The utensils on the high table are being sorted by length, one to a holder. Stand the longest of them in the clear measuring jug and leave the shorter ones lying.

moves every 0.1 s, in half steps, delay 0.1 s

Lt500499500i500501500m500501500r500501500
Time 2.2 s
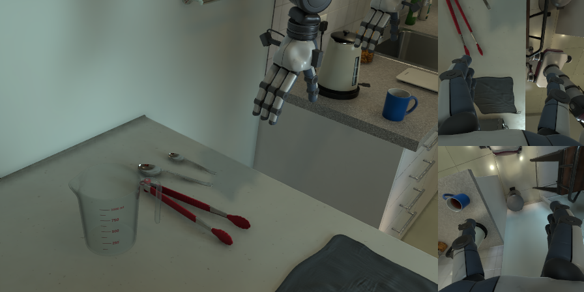C530 R621605594500600500426500433126t500425645i523574647m500574647r477574647e698530588 L546609489500600500574500567126t500576645i523426647m500426647r477426647e619525509

L494504499t500491500i500509500m500509500r500509500
L483510497502498501500t500488500i500512500m500512500r500512500
L465522494502496504500t500489500i500511500m500511500r500511500
L444534489504494505500t500491500i500511500m500511500r500511500
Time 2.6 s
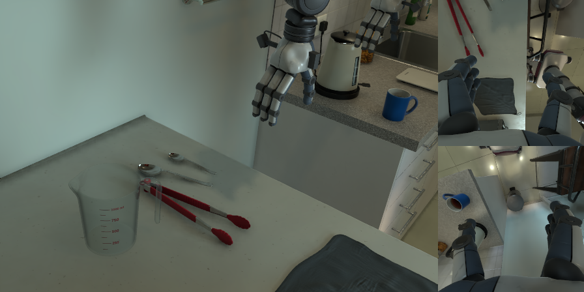C530 R621605594500600500426500433126t500425645i523574647m500574647r477574647e698530588 L544611488499600501574500568112t500566645i523436647m500436647r477436647e617526509

L425544487505492507500t500493500i500511500m500511500r500511500
L412552485507492508500t500494500i500511500m500511500r500511500
L406556483508490509500t500494500i500511500m500511500r500511500
L404558482508490509500t500493499i500511500m500511500r500511500
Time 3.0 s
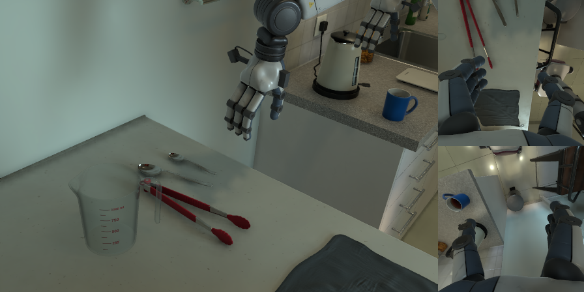C530 R621605594500600500426500433126t500425645i523574647m500574647r477574647e699530588 L527620486495600505570500572092t500558646i523449647m500449647r477449647e604532504

L406558483507490511500t500492499i500511500m500511500r500511500
L406558483507490511500t500491500i500511500m500511500r500511500
L406558483507490511500t500490500i500505500m500505500r500505500
L408562484507490511500t500490500i500505500m500505500r500505500
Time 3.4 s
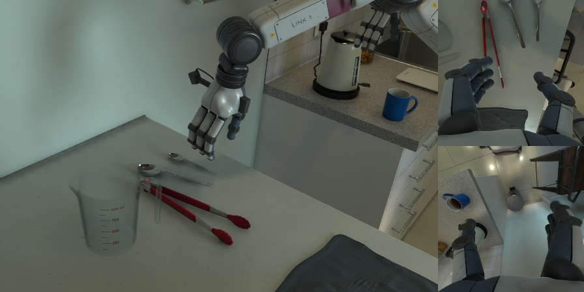C530 R621605594500600500426500433126t500425645i523574647m500574647r477574647e699530588 L507633482488599509564500577070t500550645i523462647m500462647r477462647e588546496

L416570487507490511500t500490500
L424574489507492511500t500491500i500503500m500503500r500503500
L439572491508494509500t500496499i500504499m500504499r500504499
L458566492505494507500t500486497i500509498m500509498r500509498
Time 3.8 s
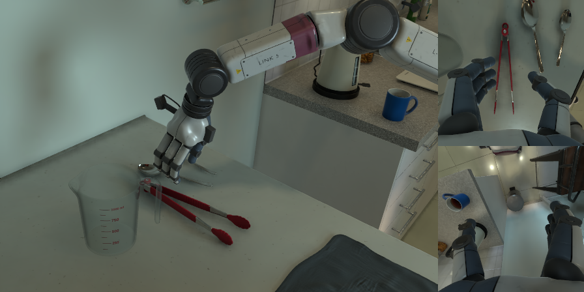C530 R621605594500600500426500433126t500425645i523574647m500574647r477574647e699530588 L490648479481597513559500581056t500539645i523465647m500465647r477465647e576565487

L477552496t500496500i500502500m500502500r500502500
L490534501t500499501i500498501m500498501r500498501
L497518501502500501500t500503501
L499508502i500497500m500497500r500497500
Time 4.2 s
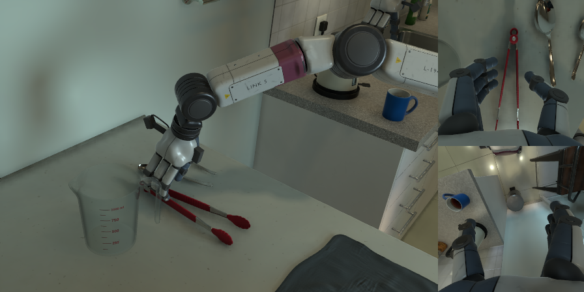C530 R621605594500600500426500433126t500425645i523574647m500574647r477574647e698530588 L485657478479597514557500582049t500535645i523468647m500468647r477468647e572577483

L500502500
hold
hold
hold
hold
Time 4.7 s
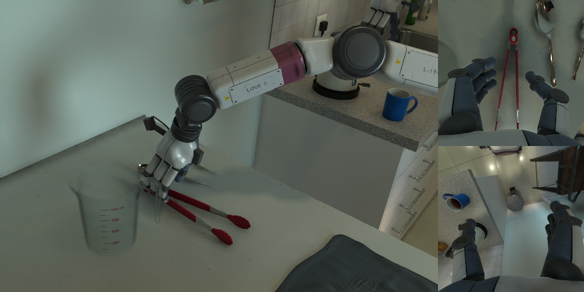C530 R621605594500600500426500433126t500425645i523574647m500574647r477574647e698530588 L485658478479597515557500582052t500536645i523466647m500466647r477466647e572577483

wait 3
L500502500
L500506500
L502510501
L502510501
L502510501e501506510
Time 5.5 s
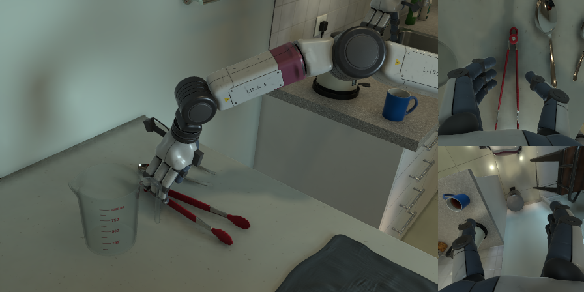C530 R621605594500600500426500433126t500425645i523574647m500574647r477574647e698530588 L485659478479597515557500582052t500536645i523466647m500466647r477466647e572578483

L502512501
L499512502
L500512500
L500512500
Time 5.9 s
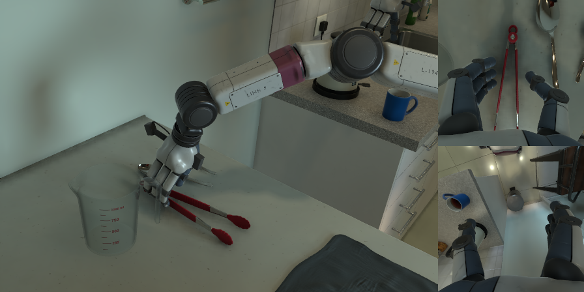C530 R621605594500600500426500433126t500425645i523574647m500574647r477574647e698530588 L485661479479597515557500582052t500536645i523466647m500466647r477466647e572580484

L500510500
L500510500t500495500i500505500m500505500r500505500
L500510500
L500512500t500495500i500505500m500505500r500505500
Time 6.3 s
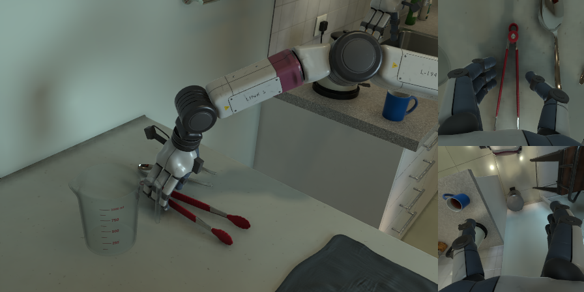C530 R621605594500600500426500433126t500425645i523574647m500574647r477574647e698530588 L485664479479597515557500582051t500535645i523467647m500467647r477467647e572581484

L500512500t500495500i500505500m500505500r500505500
L500500500t500495500i500505500m500505500r500505500
Lt500495500i500505500m500505500
Lt500495500i500505500m500505500r500505500
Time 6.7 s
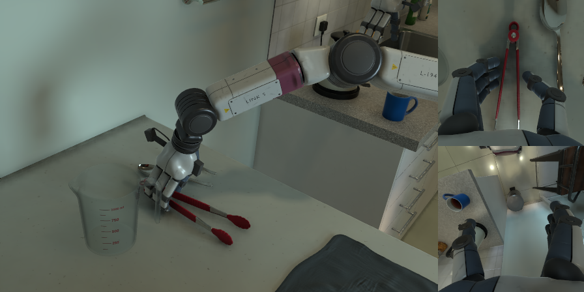C530 R621605594500600500426500433126t500425645i523574647m500574647r477574647e698530588 L486665479479597514557500582039t500529645i523473647m500473647r477472646e571582484

Lt500494500i500505500m500505500r500505500
Lt500495500i500505500m500505500
Lt500495500i500505500m500505500r500499500
Lt500500499i500505500m500501500
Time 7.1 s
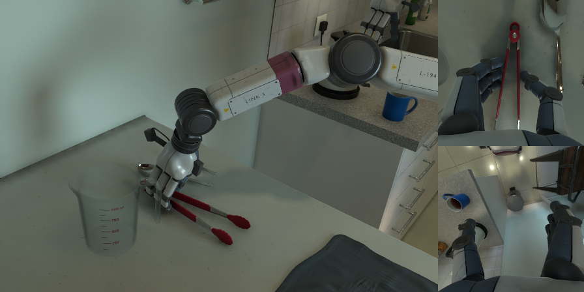C530 R621605594500600500426500433126t500425645i523574647m500574647r477574647e698530588 L485665479479597515557500582028t500524645i523479647m500478647r477476647e571582484

Li500505500
L500498500t500490497i500503499m500505498r500505499
Lt500477492i500508497m500512496r500512497
Lt500467485i500514494m500517494r500517495
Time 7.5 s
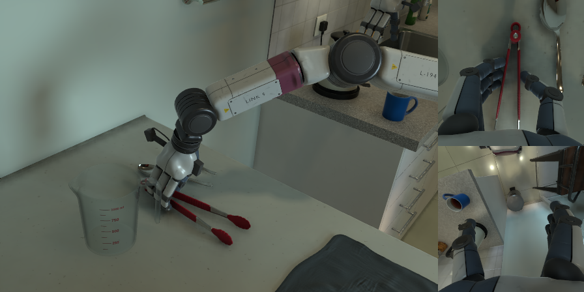C530 R621605594500600500426500433126t500425645i523574647m500574647r477574647e698530588 L485665479479597515557500582027t500524645i523482647m500479647r477476646e571582484

Lt500470485i500516494m500517494r500516495
Lt500478488i500517493m500517494r500514495
Lt500481491
Lt500487494i500513495m500513496r500510497
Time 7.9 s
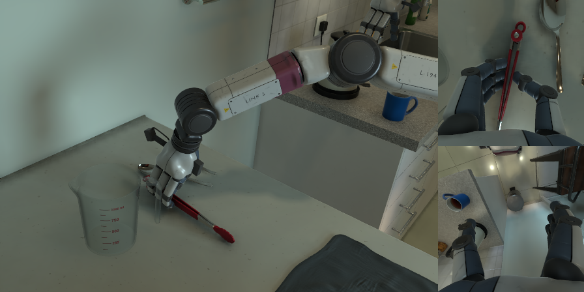C530 R621605594500600500426500433126t500425645i523574647m500574647r477574647e698530588 L485664479479597515557500582008t500510641i523486645m500485645r477483645e571582484

Lt500489496i500511497m500511497r500508498
Lt500488495
Li500510496
Lt500485494i500511496m500512496r500509497
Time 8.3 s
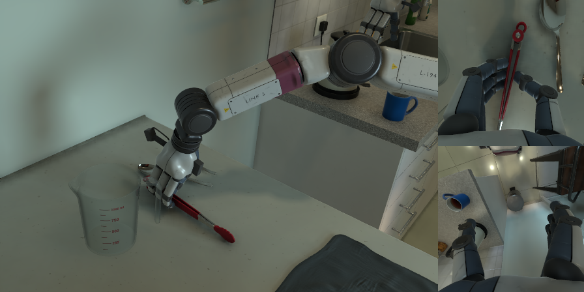C530 R621605594500600500426500433126t500425645i523574647m500574647r477574647e698530588 L485664479479597515557500582008t500512643i523488645m500486646r477484645e571582484

hold
L500490500t500484493r500510497
L502478501t500482491i500512495m500513495
L503452502501494507500t500484493i500511496m500511496r500509497
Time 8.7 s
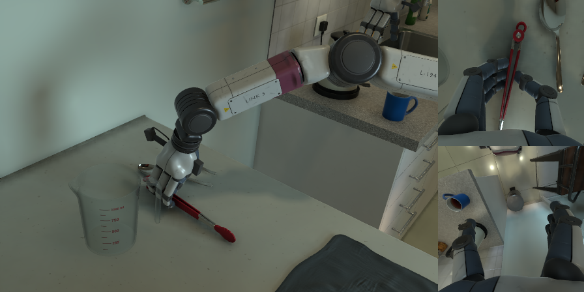C530 R621605594500600500426500433126t500425645i523574647m500574647r477574647e698530588 L485664479479597515557500582008t500513643i523488646m500487646r477485645e571581484

L503424502502490513500t500483492i500511495
L503404502503484520500t500480490i500513495m500513495r500511496
L501396498501476526500t500477488i500514494m500515494r500512495
L499396493502470533500t500475486i500515493m500516493r500513494
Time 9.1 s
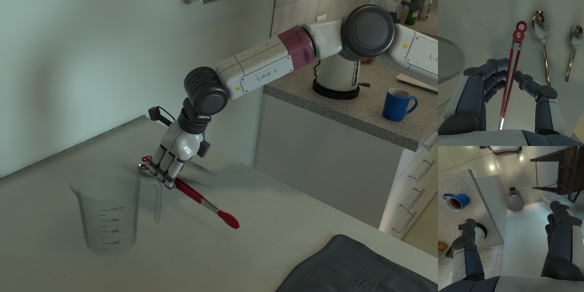C530 R621605594500600500426500433126t500425645i523574647m500574647r477574647e698530588 L486650479469594515551503586008t500513643i523489645m500487646r477485646e576566487

L495402488503468539500e553410521
L492406482503468539500i500516493m500517493r500514494
L488410477503468539500
L484412472503468539500
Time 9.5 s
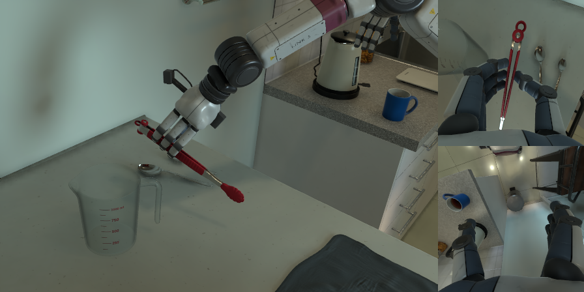C530 R621605594500600500426500433126t500425645i523574647m500574647r477574647e698530588 L484628476442581507528512595007t500513643i523489645m500487646r477486645e587546490

L481416469503466539500
L476418466503466539500
L472422461504468541500
L467424456504468541500
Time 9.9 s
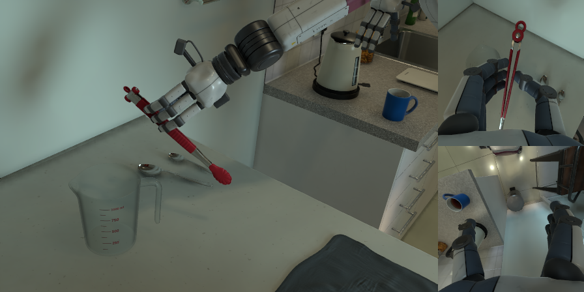C530 R621605594500600500426500433126t500425645i523574647m500574647r477574647e698530588 L479609469421561492500513599007t500513643i523489645m500487646r477486645e594536486

L466428451505466540500
L465430453503466539500
L464430454503468539500
L466438458503472536500
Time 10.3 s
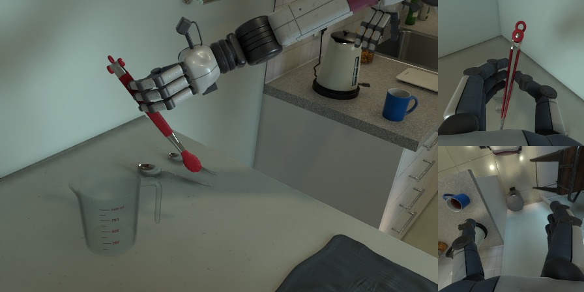C530 R621605594500600500426500433126t500425645i523574647m500574647r477574647e698530588 L472593459411537473473506596007t500513643i523489645m500487646r477486645e594535471

L472450464503476531500
L480464475502484522500
L489478487502490513500
L495488493501494507500
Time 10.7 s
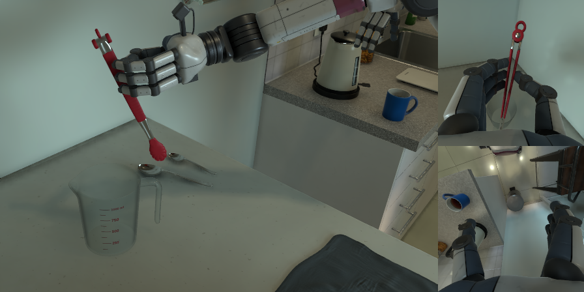C530 R621605594500600500426500433126t500425645i523574647m500574647r477574647e698530588 L466582451411518458457496590007t500513643i523489645m500487646r477486645e591539471

hold
hold
hold
L490500497
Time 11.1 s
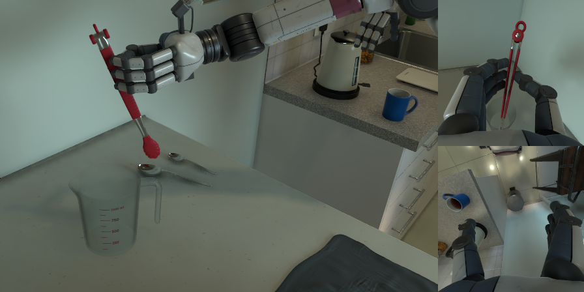C530 R621605594500600500426500433126t500425645i523574647m500574647r477574647e698530588 L465580450412515456455494589007t500513643i523489645m500487646r477486645e590540471

L476500489
L453502478499500502500t500476487m500517492r500514494
L433506469498500503500
L425516467496502507500
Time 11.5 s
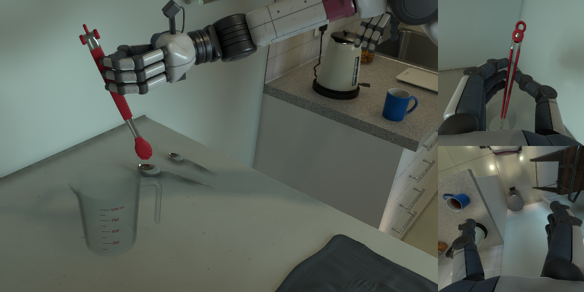C530 R621605594500600500426500433126t500425645i523574647m500574647r477574647e698530588 L460580448412515456454494589007t500513643i523489645m500487646r477486645e586545471

L431530468495502509500
L457554478494502510500
L483578493494502510500
L499590502495502509500
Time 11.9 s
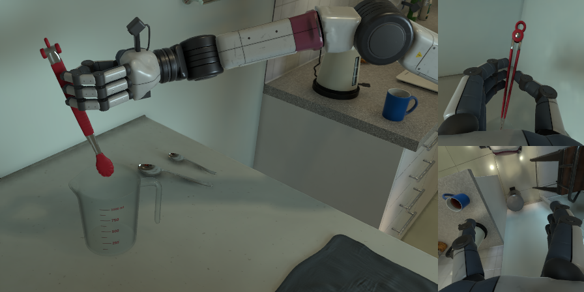C530 R621605594500600500426500433126t500425645i523574647m500574647r477574647e699530588 L447587441411508456455495589007t500513643i523489645m500487646r477486645e576563471

L502592504496502507500
L502588501497502505500
L499582497498500503500
L497566498
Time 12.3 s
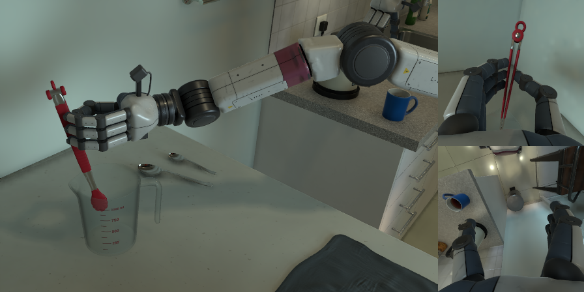C530 R621605594500600500426500433126t500425645i523574647m500574647r477574647e698530588 L446606442410502457457495590007t500513643i523489645m500487646r477486645e572575472

L497550501
L498538499
L499528497
L498520499
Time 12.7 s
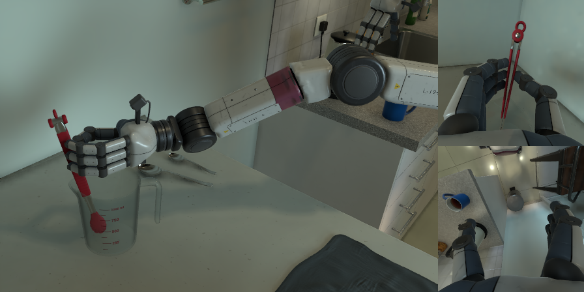C530 R621605594500600500426500433126t500425645i523574647m500574647r477574647e698530588 L446618441410501456456495590007t500513643i523489645m500487646r477486645e571585473

L500512500
hold
L500504500
hold
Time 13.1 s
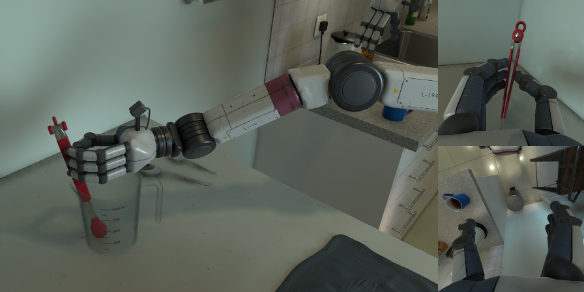C530 R621605594500600500426500433126t500425645i523574647m500574647r477574647e698530588 L446620441410501456456495590007t500513643i523489645m500487646r477486645e570587473

hold
L500500500t500476488i500517492
hold
hold
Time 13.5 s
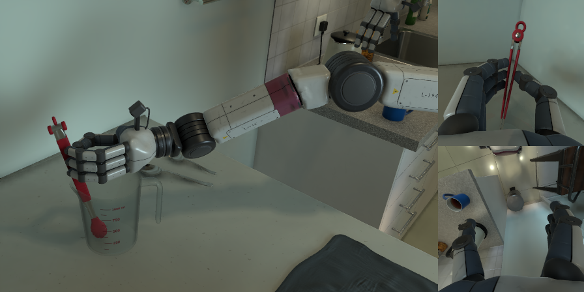C530 R621605594500600500426500433126t500425645i523574647m500574647r477574647e698530588 L446620441410501456456495590007t500513643i523489645m500487646r477486645e570587473

hold
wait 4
Lt500477488
Lt500489496i500508497m500508497r500507498
Lt500501500i500499500m500499500r500499500
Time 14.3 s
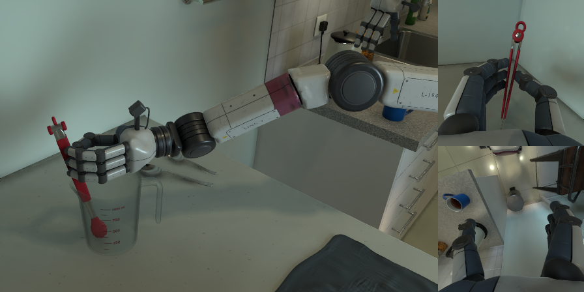C530 R621605594500600500426500433126t500425645i523574647m500574647r477574647e698530588 L446620441410501456456495590008t500513644i523489645m500488646r477486645e570587473

Lt500501500i500498500m500498500r500498500
Lt500502500i500497500m500497500r500497500
Lt500502499i500497499m500498499r500498499
Lt500508499i500490500m500492499r500494499
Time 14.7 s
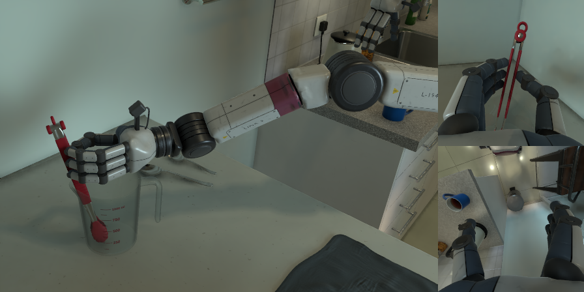C530 R621605594500600500426500433126t500425645i523574647m500574647r477574647e698530588 L446620441410501456456495590016t500517645i523486646m500484647r477481646e570587473

Lt500518500i500482501m500482500r500484500
Lt500528499i500476501m500474500r500475500
Lt500525499m500481500r500478499
Lt500512500i500489500m500491500r500492500
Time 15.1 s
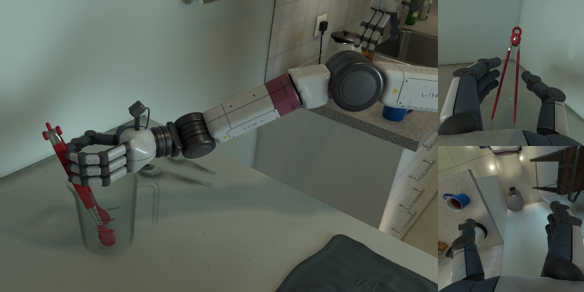C530 R621605594500600500426500433126t500425645i523574647m500574647r477574647e698530588 L446620441410501456456495590047t500533645i523470646m500468646r477465646e570587473

Lt500502500i500495500r500501500
Lt500498501r500504501
L503500502
L513498505
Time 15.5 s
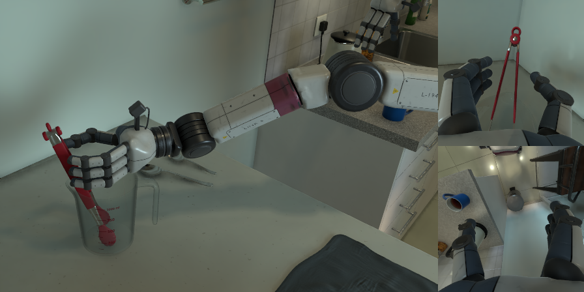C530 R621605594500600500426500433126t500425645i523574647m500574647r477574647e698530588 L446620441410501456456495590068t500544645i523460646m500459646r477457646e570587473

L527492513t500499500r500501500
L544482520
L556472527
L566466530
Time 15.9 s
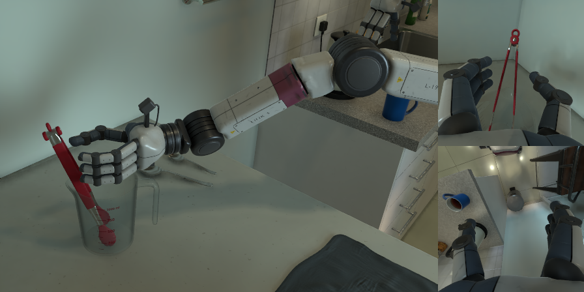C530 R621605594500600500426500433126t500425645i523574647m500574647r477574647e698530588 L451619444410501457457495590067t500543645i523459646m500459646r477459647e572577473

L569462532
L569462532
L564464529e532430516
L553468523
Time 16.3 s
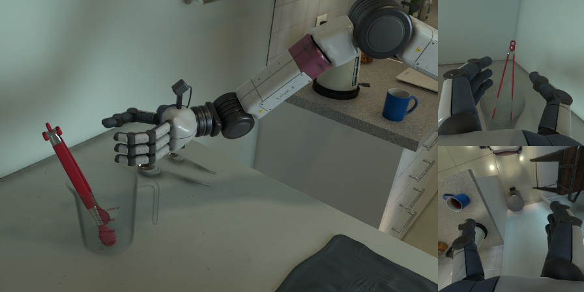C530 R621605594500600500426500433126t500425645i523574647m500574647r477574647e698530588 L466611451410501457457495590066t500543645i523459646m500459646r477459647e578558474

L539476517
L524486511
L513494505
hold
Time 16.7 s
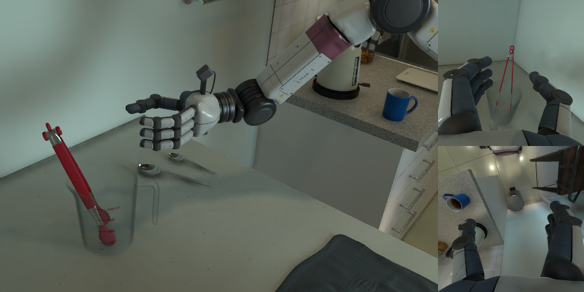C530 R621605594500600500426500433126t500425645i523574647m500574647r477574647e698530588 L475606454410501457457495590066t500543645i523459646m500459646r477459647e583549476

hold
hold
hold
hold
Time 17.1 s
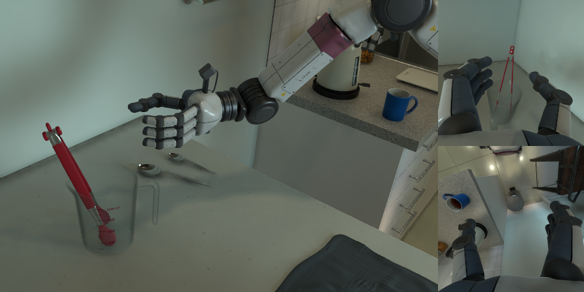C530 R621605594500600500426500433126t500425645i523574647m500574647r477574647e698530588 L475606455410501457457495590066t500543645i523459646m500459646r477459647e583548477

hold
hold
hold
hold
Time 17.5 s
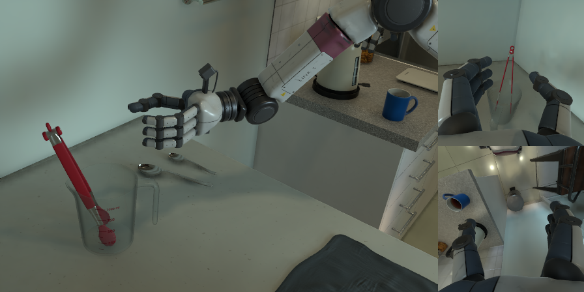C530 R621605594500600500426500433126t500425645i523574647m500574647r477574647e698530588 L475606455410501456456495590066t500543645i523459646m500459646r477459647e583548477

done
